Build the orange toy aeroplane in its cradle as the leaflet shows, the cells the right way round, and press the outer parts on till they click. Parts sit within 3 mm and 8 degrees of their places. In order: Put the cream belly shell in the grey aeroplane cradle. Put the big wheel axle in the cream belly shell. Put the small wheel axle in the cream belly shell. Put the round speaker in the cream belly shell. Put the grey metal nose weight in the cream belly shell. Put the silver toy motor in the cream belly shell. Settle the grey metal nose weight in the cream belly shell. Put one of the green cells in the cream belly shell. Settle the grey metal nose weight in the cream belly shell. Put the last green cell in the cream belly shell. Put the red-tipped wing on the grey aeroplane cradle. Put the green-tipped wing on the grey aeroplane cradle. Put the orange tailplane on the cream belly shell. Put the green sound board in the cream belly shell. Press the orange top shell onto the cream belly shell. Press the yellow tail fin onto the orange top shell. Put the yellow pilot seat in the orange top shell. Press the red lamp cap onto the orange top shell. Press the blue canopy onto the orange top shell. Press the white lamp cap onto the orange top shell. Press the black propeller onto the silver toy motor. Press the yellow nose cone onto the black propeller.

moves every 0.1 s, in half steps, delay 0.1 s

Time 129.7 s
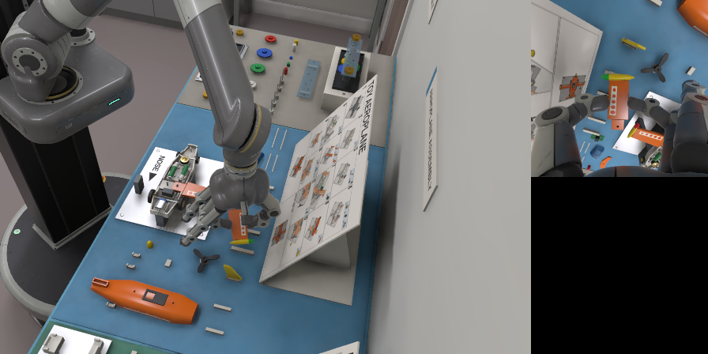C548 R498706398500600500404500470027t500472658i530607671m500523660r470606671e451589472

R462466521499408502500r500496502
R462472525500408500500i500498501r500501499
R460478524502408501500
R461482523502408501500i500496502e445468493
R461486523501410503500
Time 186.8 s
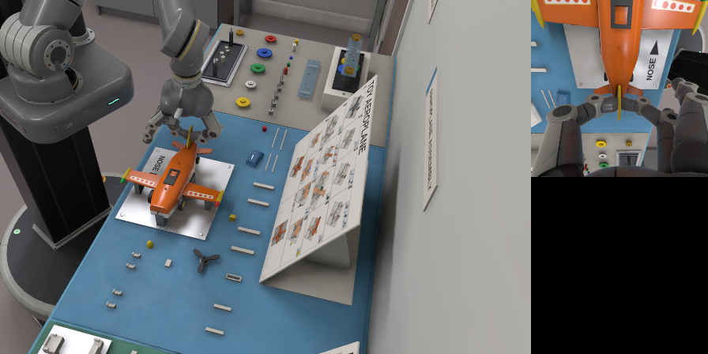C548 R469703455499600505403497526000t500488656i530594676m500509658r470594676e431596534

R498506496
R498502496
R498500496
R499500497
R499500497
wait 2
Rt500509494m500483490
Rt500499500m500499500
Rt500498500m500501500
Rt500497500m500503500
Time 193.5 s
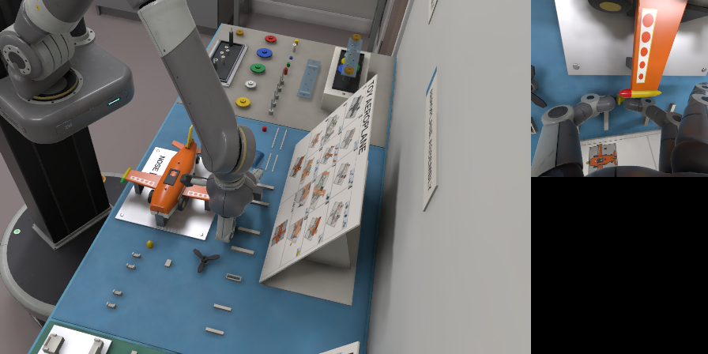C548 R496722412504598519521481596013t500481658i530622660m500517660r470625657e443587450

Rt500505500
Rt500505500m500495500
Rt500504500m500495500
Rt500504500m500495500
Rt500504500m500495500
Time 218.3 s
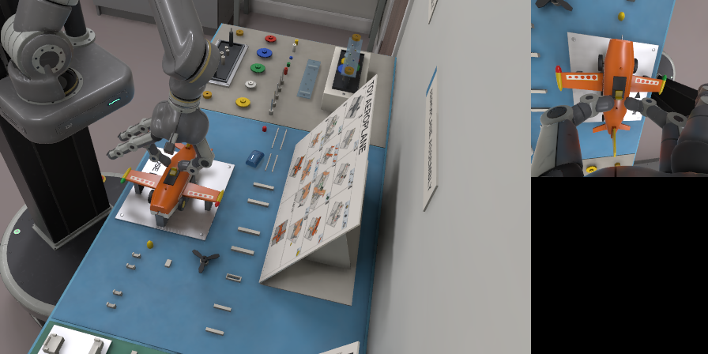C548 R463699428483598497403483518015t500479658i530625657m500518660r470625657e431578501

Re472478463
Re474480464
R500494500t500499500m500502500e475484472
R500484500e478488486
R508480513e483492501
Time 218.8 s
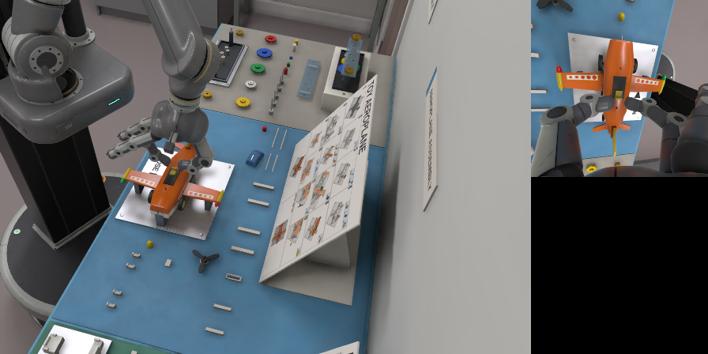C548 R463698428483598497403483518016t500479658i530625657m500518660r470625657e423572491

R522484531e490498512
R542490553e501504524
R561496575e510510535
R571500592
R574504599499496497500
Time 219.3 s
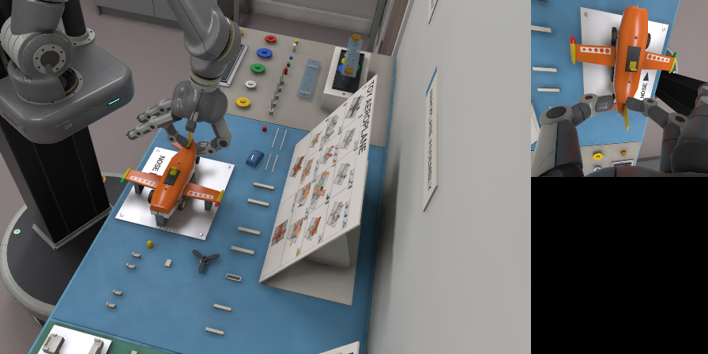C548 R476695445482598496403483518018t500479658i530625657m500519660r470625657e423574499

R574508599499488494500
R574512599499480490500
R575518597499472487500
R575522597497466486500
R573530593495464485500
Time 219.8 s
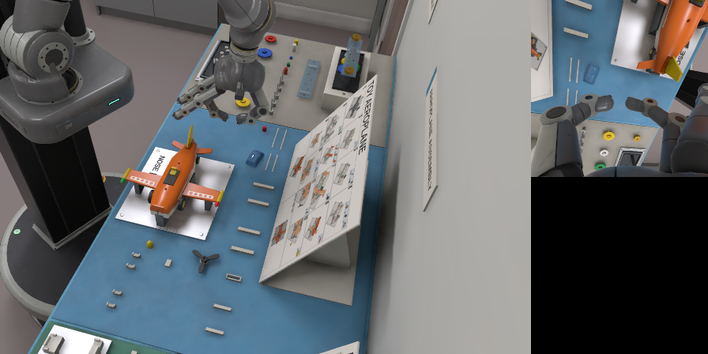C548 R495698469490599492400490501018t500479658i530625657m500520660r470625657e425577508

R572540588494464487500
R563548575493468488500
R550554554495476490500
R532550531498486492500
R515538510499494494500
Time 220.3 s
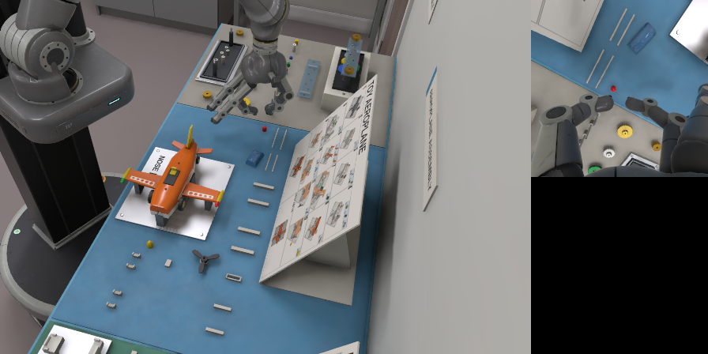C548 R512711489502599485404498474018t500479658i530625657m500520660r470625657e430586520

R506524499
R499508497501498498500
hold
hold
R500500500
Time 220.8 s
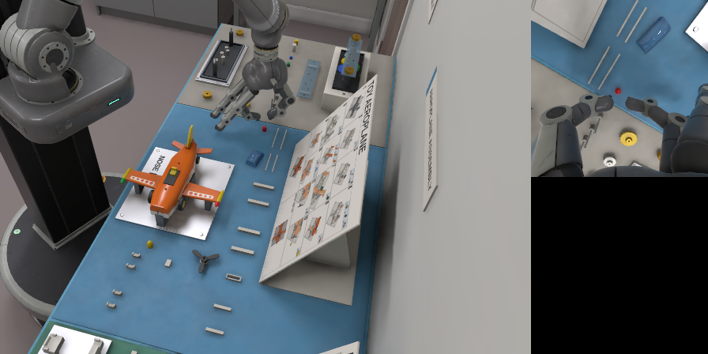C548 R513715490504599485404500471018t500479658i530625657m500520660r470625657e433589522

R501508498
R501522496
R501530496
R502528494
R501522496501500498500
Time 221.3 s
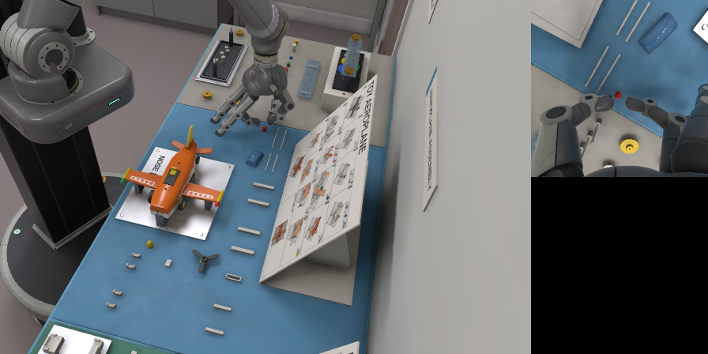C548 R513720489504599485404499471018t500479658i530625657m500520660r470625657e435591523

R501516498
R501508498
hold
hold
hold
Rt500506500m500495500
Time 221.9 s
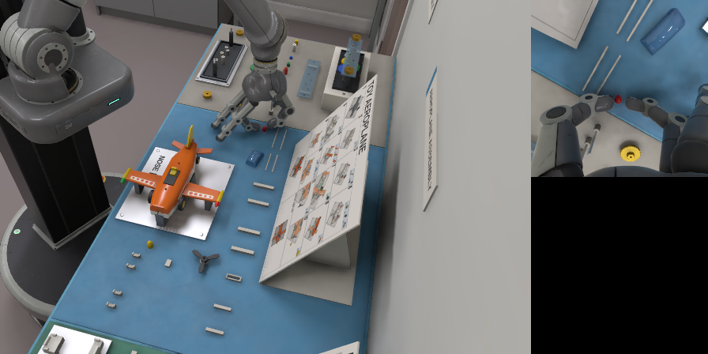C548 R514723489505599485404500471018t500479658i530625657m500520660r470625657e437592523

hold
hold
Rt500504500m500495500
Rt500503500m500495500
Rt500503500
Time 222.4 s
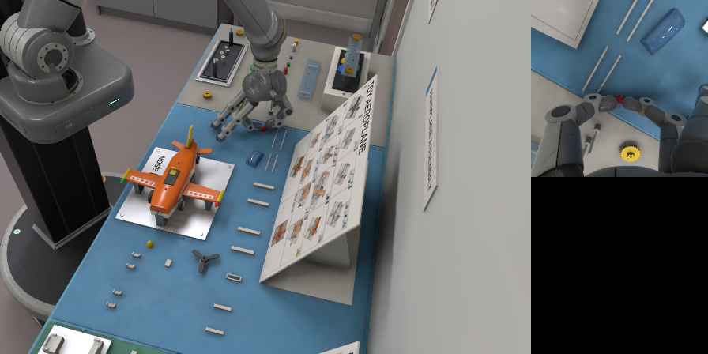C548 R514723489505599485404500471006t500484658i530625657m500514660r470625657e437592523

Rt500500499i500499501m500498499
Rt500502497i500496504m500496497r500496504
R500496500i500493506r500493506
R500486500t500504498i500493506m500495498
R498466499m500494497
R495444497i500494504m500493497r500494504
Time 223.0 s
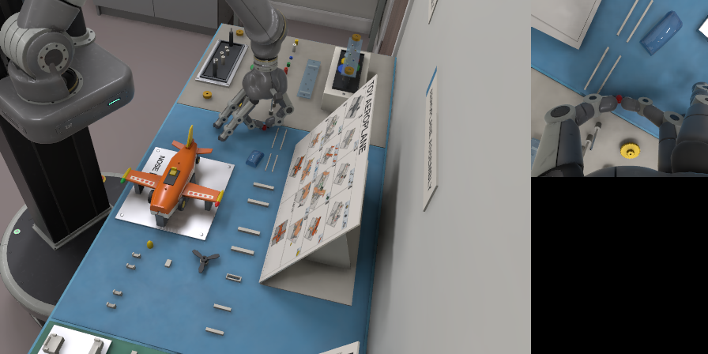C548 R513719488505599485404500471005t500485658i530618663m500513660r470618662e435590522

R481422492t500505498i500494504r500493505
R462408482t500505497i500493505m500492496r500492506
R441408469t500506497i500492505m500491496r500492505
R425420458i500492505m500490495r500493505
R419438452t500507496i500492505m500489494r500494503
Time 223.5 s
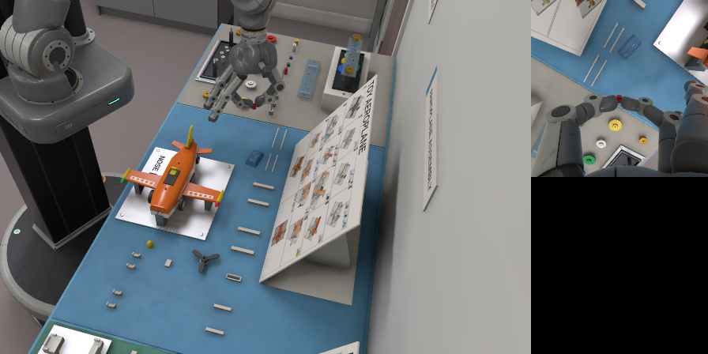C548 R501696482506599486404501471004t500485658i530607670m500512660r470607670e416575511

R423456450499498502500i500492504m500488494r500494504
R430468450498494503500t500508495i500493504m500488493e432460410
R439480451499494504500i500494503r500494503e444468392
R449488454501494503500i500495503r500497502e454478379
R454492458499492502500e457488376
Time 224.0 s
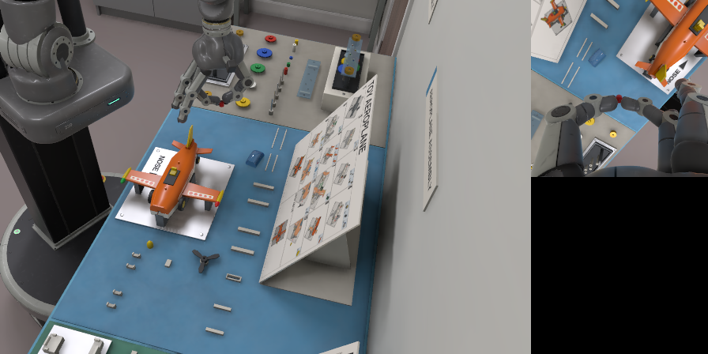C548 R484688469506599487406501467004t500485658i530598675m500512660r470600674e397564482

R456492457497492501500i500497501r500498501e455498387
R455494449497490501500r500499500e450506405
R449500438499488502500e447510417
R449504428499488502500r500499500e442514431
R453514422499486502500e454508472
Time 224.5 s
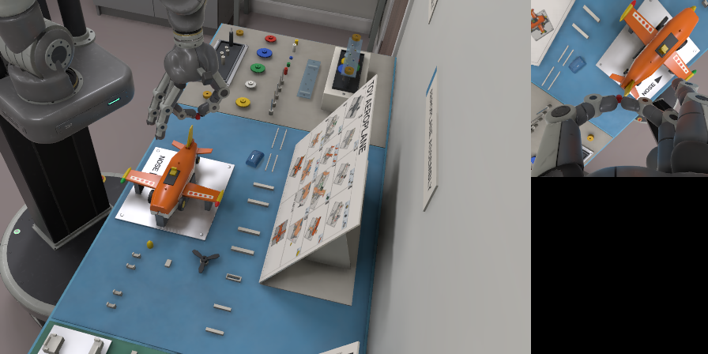C548 R471687453507599487410501457004t500485658i530595676m500512660r470599675e382566455

R459526416499486502500r500497501e474498514
R472540426499488502500e511490545
R485550442497490501500e548486562
R496546466e558490557
R500532486e546494542
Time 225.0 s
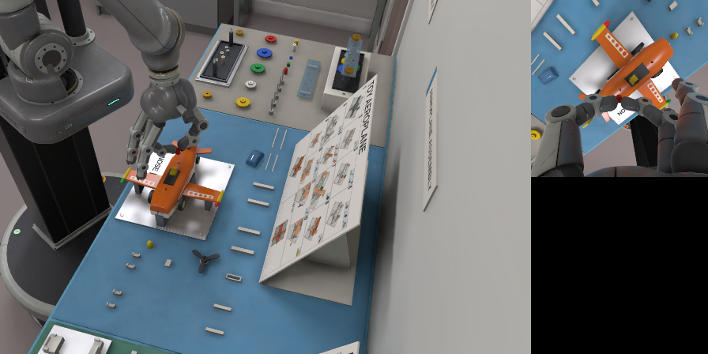C548 R464698436508599487415500448004t500485658i530595676m500512660r470596676e387564465

R501516496
hold
hold
R500502500502500497500
R502506501503500492500
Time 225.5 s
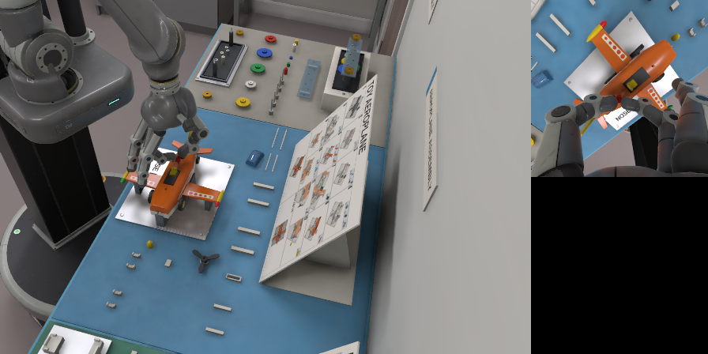C548 R464700436509599487415501448004t500485658i530595676m500512660r470596676e390564468

R500506500
R500504500501500498500
R502506501
R500506500
R500506500
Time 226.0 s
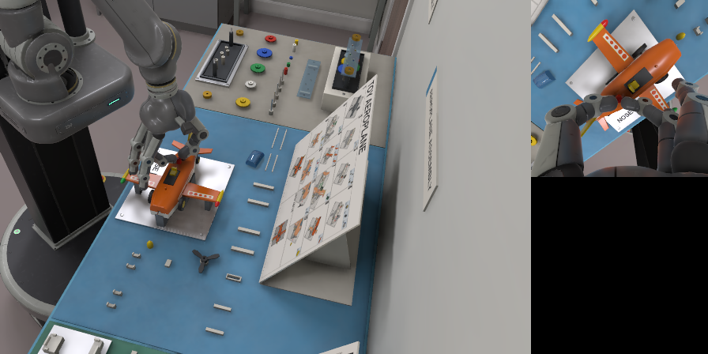C548 R464702436511599488415504448004t500485658i530595676m500512660r470596676e390564468

R500506500
hold
R499504502
hold
hold
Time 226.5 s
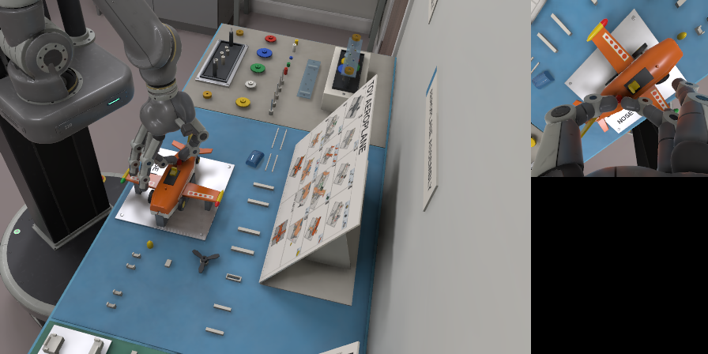C548 R464702436512599488415504448004t500485658i530595676m500512660r470596676e392564470

R497506501t500510495i500501500m500485492r500501500
R497508501t500516490i500504498m500476484r500503498
R500510500t500520486i500502499m500469477r500502499
R498512499t500521486i500500499r500499500
R497512501i500498501
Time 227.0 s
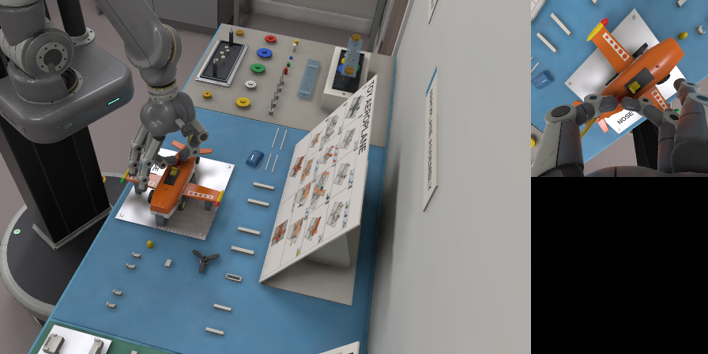C548 R464703436512599488415504448005t500485658i530597675m500513659r470598675e393564471

R497514501
Ri500499501r500498501
R497512501
R497510501
R497506501
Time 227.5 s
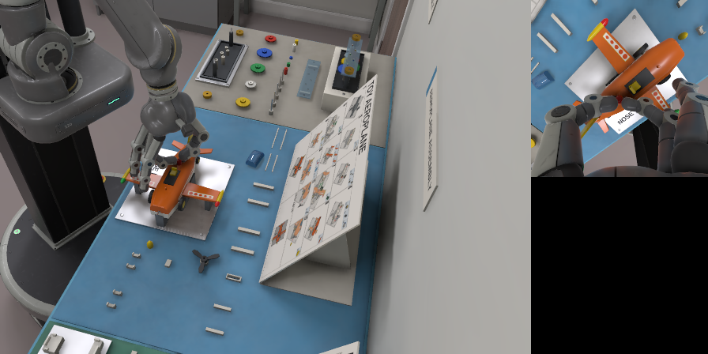C548 R465703436512599488415504448005t500485657i530596676m500513659r470595676e394564472

R497504501
R497504501
hold
hold
R498504499
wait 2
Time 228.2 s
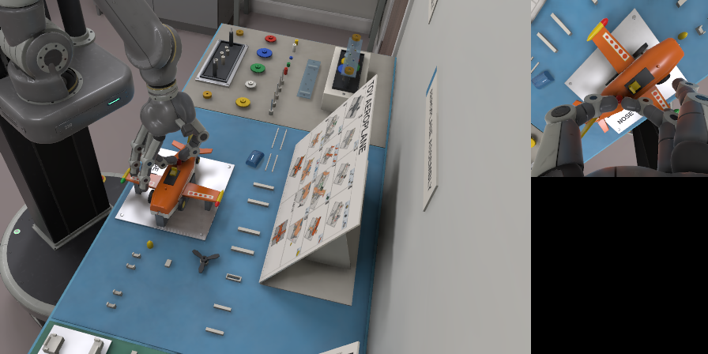C548 R464703436512599488415504448004t500485658i530595676m500513659r470595676e393564471

hold
hold
R497500501
R497498501
R498496499
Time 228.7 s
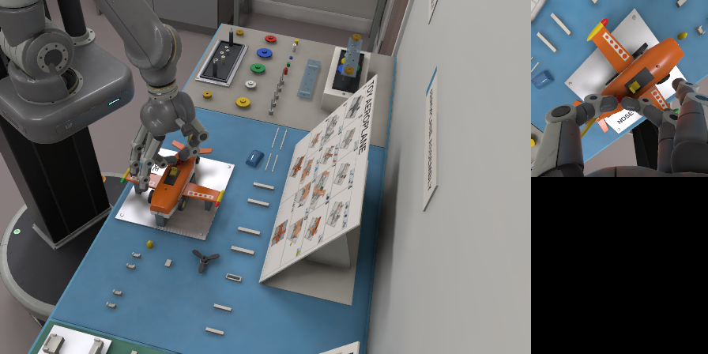C548 R464703436512599488415504448004t500485658i530595676m500512660r470595676e391564469

R500496500
R500496500
hold
hold
hold
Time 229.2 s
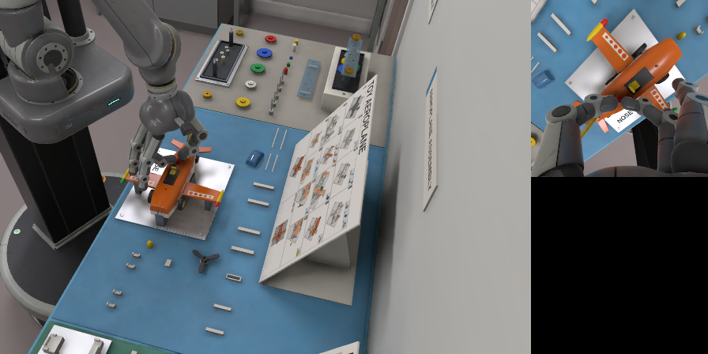C548 R464702436512599488415504448004t500485659i530595676m500512661r470595676e390564469

R500502500
R500504500
R500504500
R500504500
hold
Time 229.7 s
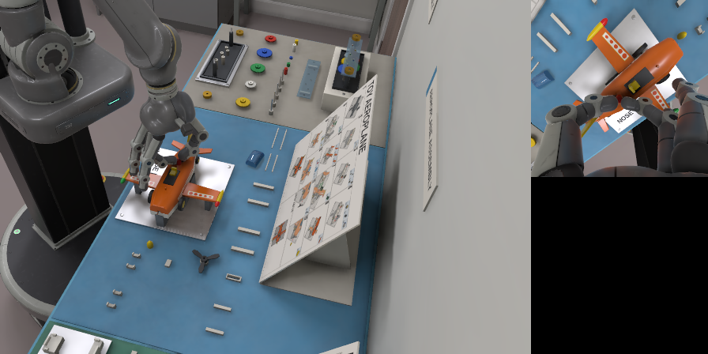C548 R464703436512599488415504448004t500485659i530595676m500512660r470595676e392564470

hold
Rt500516489i500499500m500475483
Rt500506497i500499500m500490495
Rt500499500i500501500m500501500
Rt500498500i500501500m500502500
Rt500496500m500504500
Rt500495500m500505500
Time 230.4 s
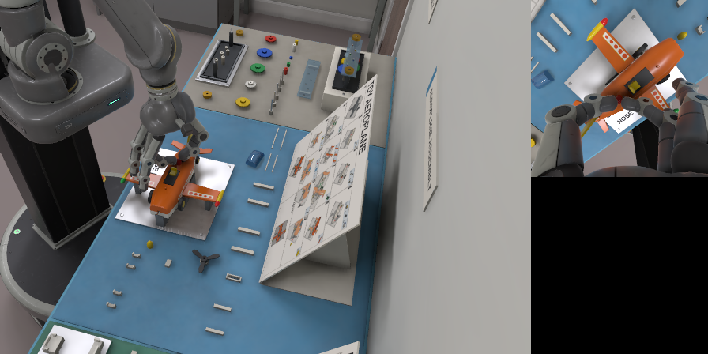C548 R464703436512599488415504448006t500484658i530596676m500513660r470595676e392564470

Rt500486501i500514492m500513500r500514493
Rt500487499i500517491m500513500r500520489
Rt500490499i500517490m500510500r500522486
Ri500516489m500504500r500516489
Ri500512491r500512491
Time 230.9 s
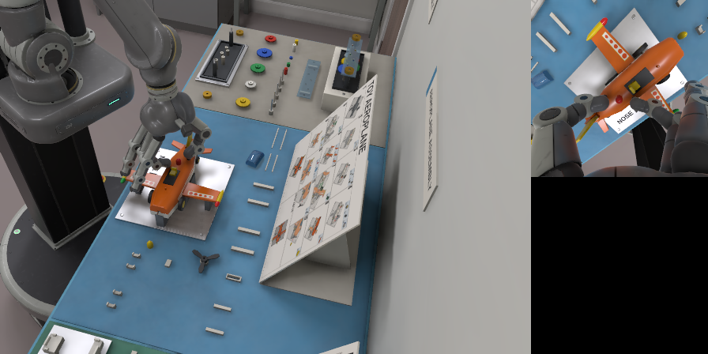C548 R464703436511599488415504448034t500471658i530614665m500527660r470617663e392564471

Ri500510492
Rr500503497
Rr500501499
R500498500t500501500r500501499
R500486500i500501499r500504496
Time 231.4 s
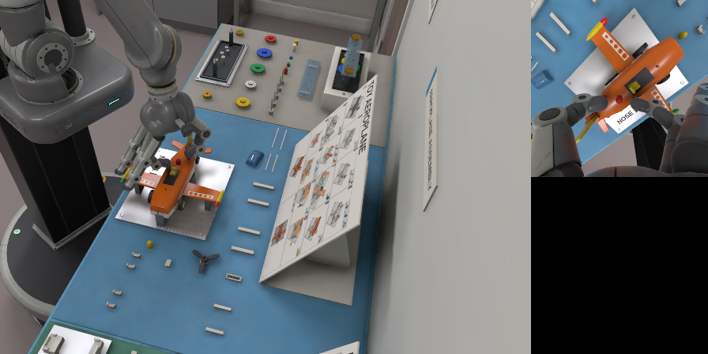C548 R464703436511599488415504448035t500470658i530624658m500527660r470622660e392564471

R502474501r500504496
R511470505503506499500
R524474511506512502500
R536484514508516503500
R544492512509520501500r500504496
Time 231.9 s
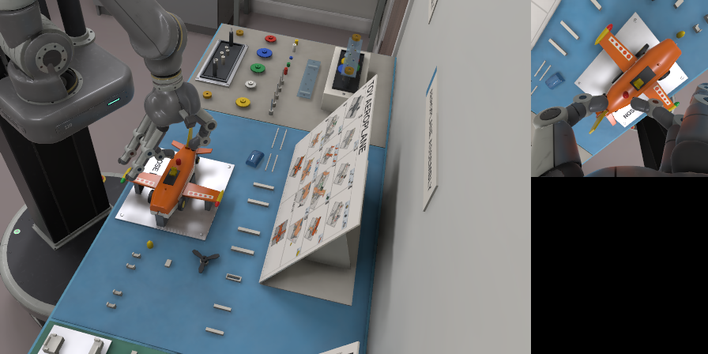C548 R469696438510599491411505455034t500470657i530623658m500527660r470622659e391564469

R549494513510520499500
R561486513513528502500
R579474518519540503500r500503497
R597472530523548505500
R601480540523550508500
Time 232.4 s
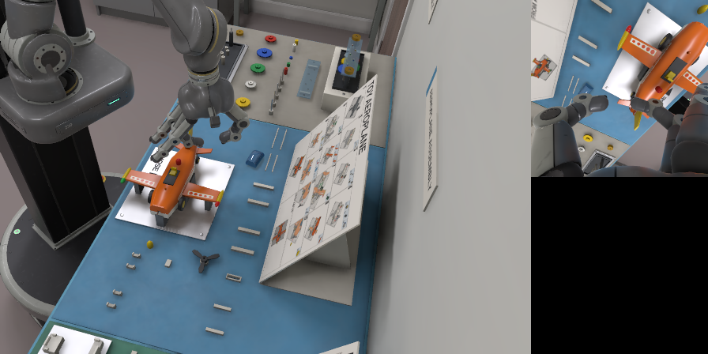C548 R488691444506600503401506488034t500470658i530623658m500527660r470622660e416569490

R595502548522550510500r500503497
R588526552521548509500
R570548546518544509500
R542566535515538510500
R514576519512530508500r500503497
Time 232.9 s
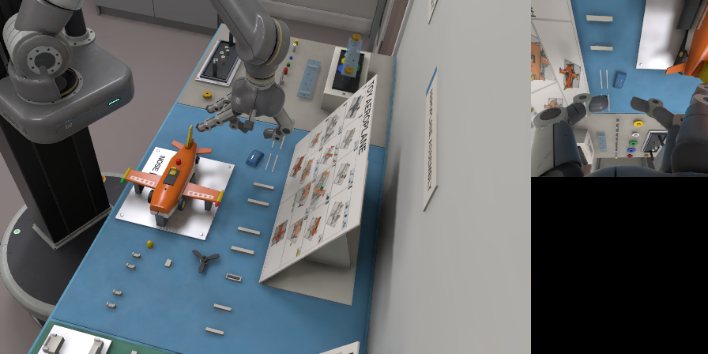C548 R509700457500598519405494531034t500470658i530623658m500527660r470621661e442585499

R490574505509522504500
R482560498506514502500
R484540499i500502498r500503497
R493520500
Rr500503497
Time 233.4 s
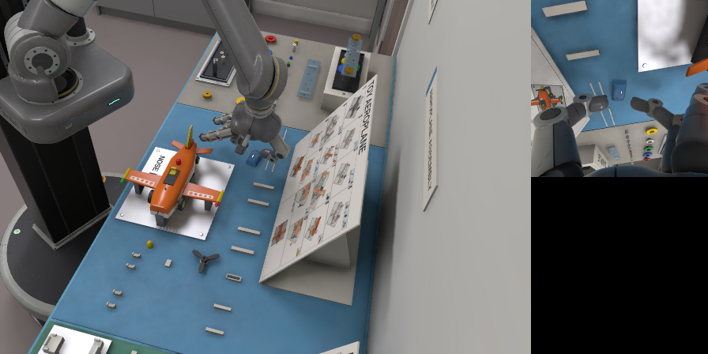C548 R507714457500597523409490541034t500470658i530623658m500527660r470619662e449591499

R498502499r500506494
R498500499
Rr500507494
R501508503
R503522509500504500500r500503497
R502528511r500503497
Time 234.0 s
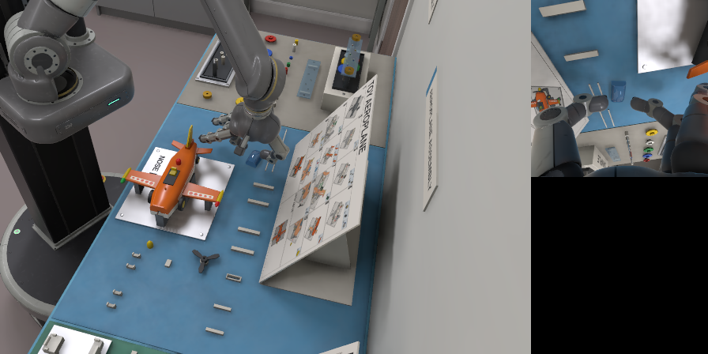C548 R507715458500597523409490541034t500470658i530623659m500527660r470622659e450591499

R501528510500502500500
R499522504r500505496
R501516503
R501508503r500503497
hold
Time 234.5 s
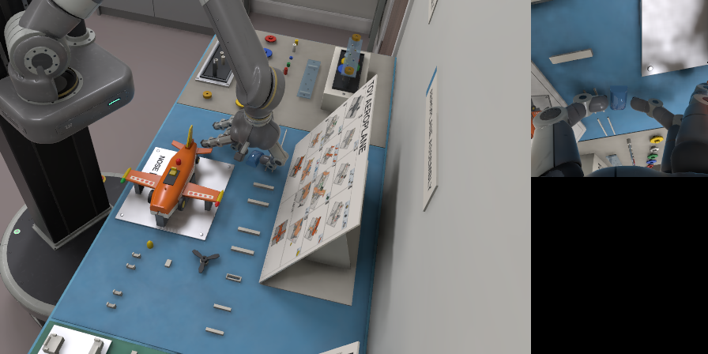C548 R507722460500597523410490543034t500470658i530623659m500527660r470625657e453595500

R499500502
hold
hold
Rt500505500i500502498m500495500
hold
Rm500495500
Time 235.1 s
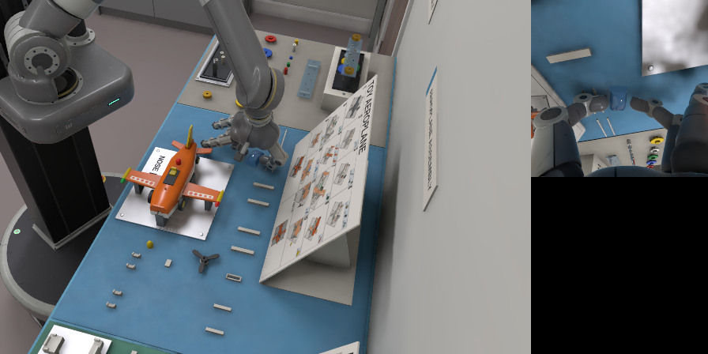C548 R507722460500597523410490543028t500473658i530622659m500524660r470625657e453594501

Rt500503500m500495500
Rt500502500m500495500
Rt500503500m500495500
Rt500500499m500497498r500499501
Rt500503498i500499500m500492496r500494505
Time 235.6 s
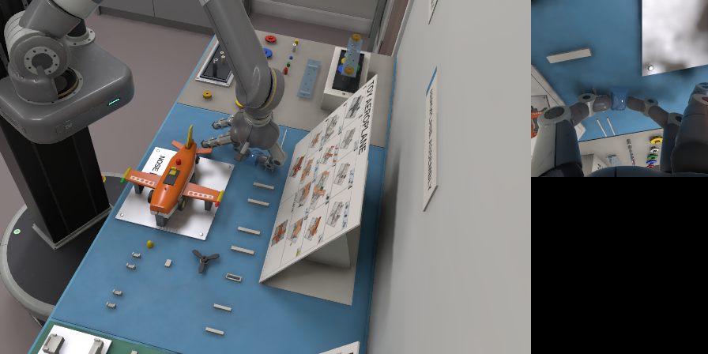C548 R507722460500597523410490543022t500476658i530622659m500520661r470625657e453594500

Rt500506496i500496504m500487493r500493506
Rt500508496i500492506r500493506
R500494500t500510496i500493505m500486494r500492506
R500484500i500492506r500492506
R498462499500496500500i500492505r500492506
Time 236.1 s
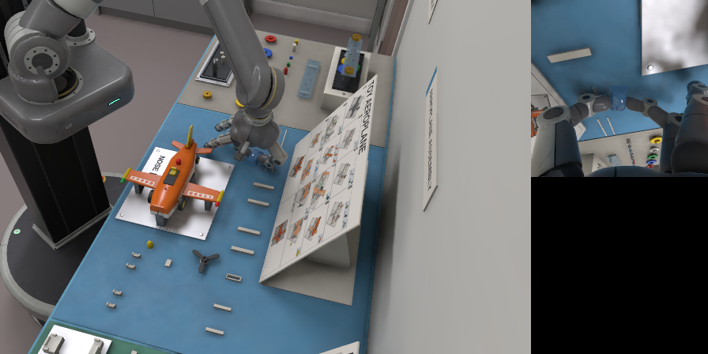C548 R507721460500597523410490543021t500475658i530613666m500519660r470615664e452594501

R498436499498488499500i500492505r500492505
R497410498496474495500i500496502m500485493r500492505
R493392500494458491500i500495503r500492505
R486382496493448488500i500494503r500492505
R479382496493440488500
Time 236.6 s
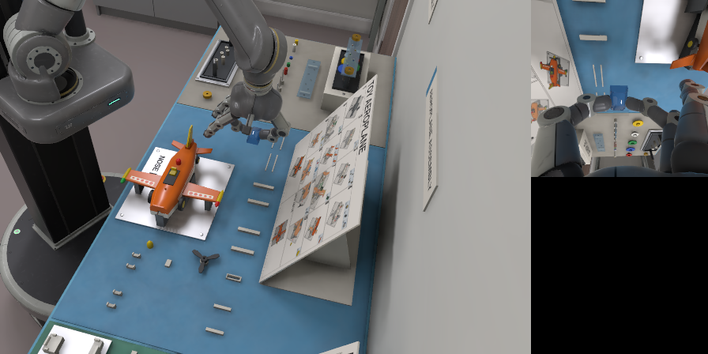C548 R506699460501598520402497520021t500476658i530604672m500519660r470604672e440583499

R474386492490434489500
R468392491489428491500i500496502r500499500
R460398488489426491500
R455404485488422492500
R450414482487420494500t500510495i500498501m500486493r500498501
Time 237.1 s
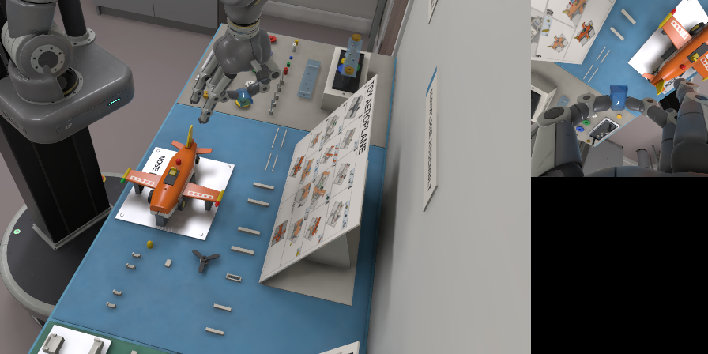C548 R497669457502599511411507455021t500476658i530597675m500519660r470599675e412568486

R445422478487418494500
R439432472488416497500
R435444467487416498500e413502424
R436460463486416500500e418508435
R434474455486414503500e428510465
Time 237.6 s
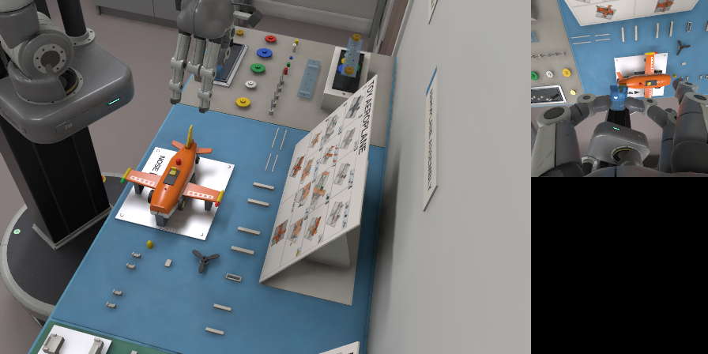C548 R481650449504600500470501405021t500476658i530596676m500519660r470597676e384564466

R435492450484414506500e441508495
R442514450484414506500e452504514
R453538448485414509500e470500528
R463562450483416511500e491496532
R476582456483420511500e506496520
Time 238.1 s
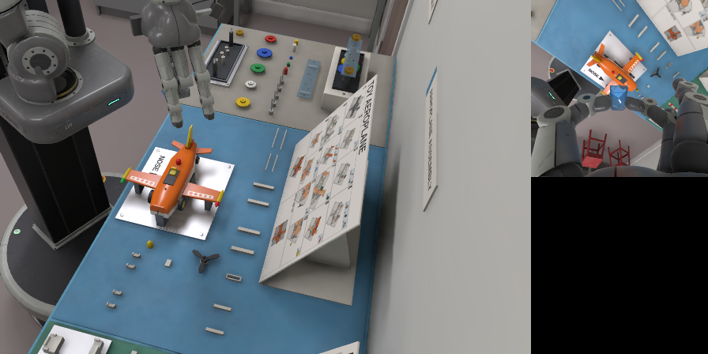C548 R466653435505599489550488414021t500476658i530596676m500519660r470597676e368566463

R484594463485424512500
R491604470486432510500
R497612479489438510500
R499608490490450508500
R499596494491464506500
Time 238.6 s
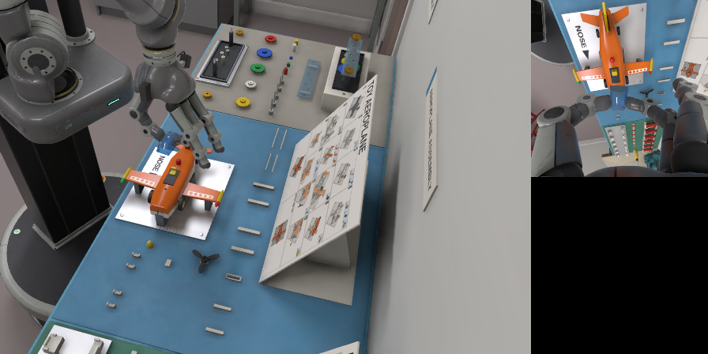C548 R463681426504598480593489466021t500476658i530596676m500519660r470597676e376565467

R499572497493478503500
R501546498
R500526500
R500510500
hold
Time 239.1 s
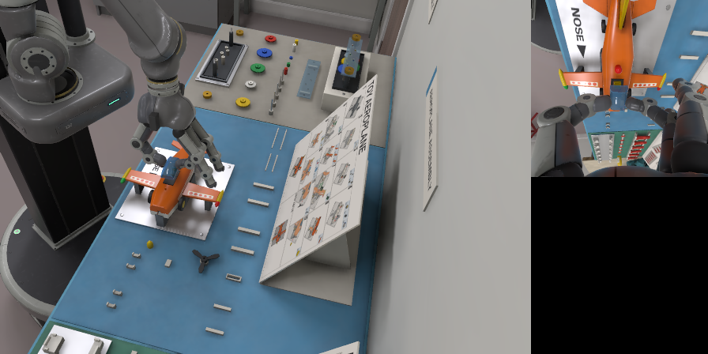C548 R463696426505597477597490479021t500476658i530596676m500519660r470597676e391564472

hold
R500502500
R498506499503498499500
R497516498505498489500
R493524496508500481500
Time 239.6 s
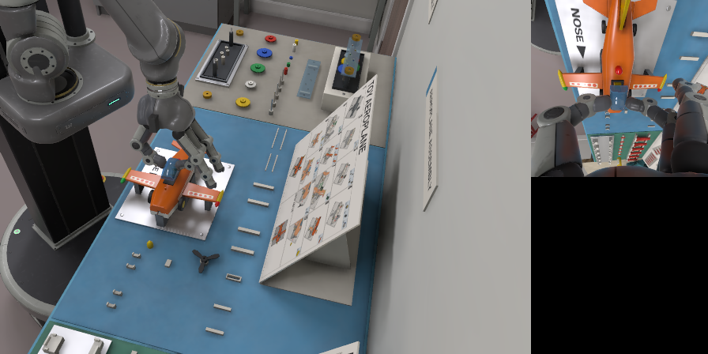C548 R463697426507597478597489480021t500476658i530596676m500519660r470597676e391564472

R492520497504500486500
R497512501
R503506502500500500500
R505502503499500504500
R507502504497500508500
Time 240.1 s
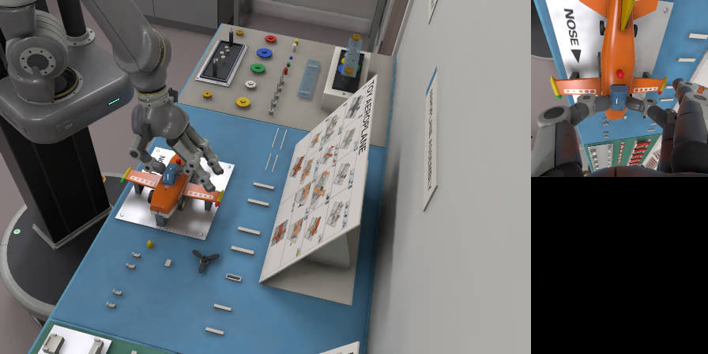C548 R462701426513597481596483479021t500476658i530596676m500519660r470597676e391564471

R505504503497500512500
R503504499497500512500
R501504498497500508500
hold
hold
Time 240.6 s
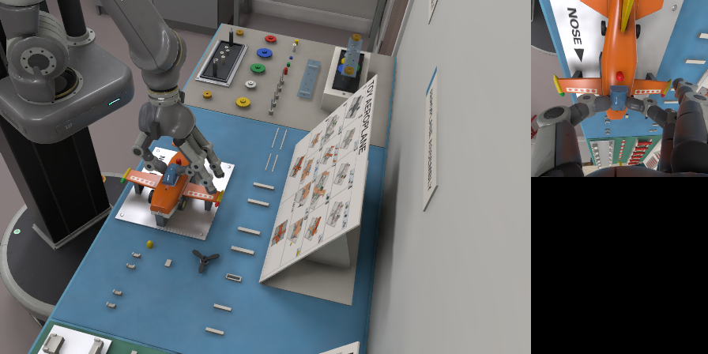C548 R463702426505597478597490479021t500476658i530596676m500519660r470597676e397564474

R501506498t500515492i500501499m500478488r500500499
R501510498t500521487m500469480
R501512498i500500499r500499500
R501516498t500522487i500499500m500468479
R501518498t500521488m500467478r500499501
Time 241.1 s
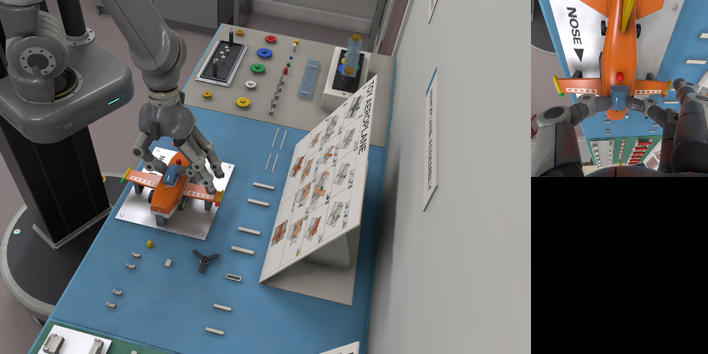C548 R463702426505597478597490479021t500476657i530596675m500520660r470596675e398564474

R501518498i500499501r500499501
hold
hold
R501512498
R501508498
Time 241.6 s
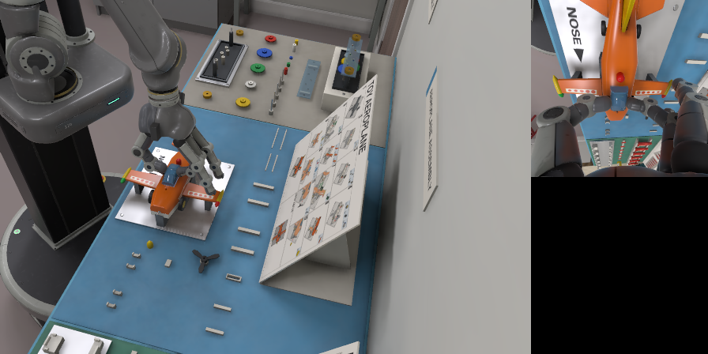C548 R463702426505597478597490480021t500476657i530595676m500520660r470595676e399564474

R499504497
R499500497
hold
hold
Rt500516491m500474484
Rt500506498m500490496
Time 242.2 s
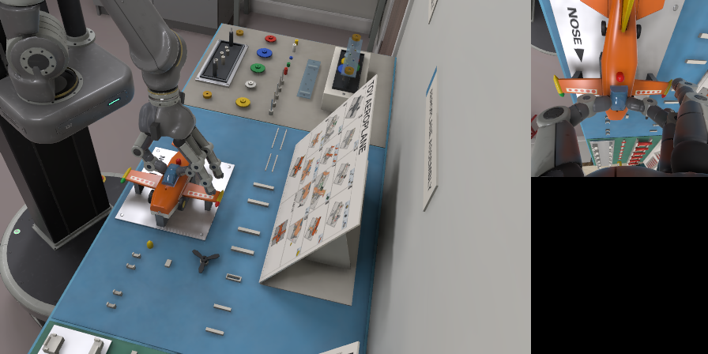C548 R463702426505598478597491479021t500476658i530595676m500519660r470595676e398564474

Rt500499500m500501500
Rt500498500m500502500
Rt500496500m500504500
hold
R500500500
Rt500501500i500511494m500502500r500511494
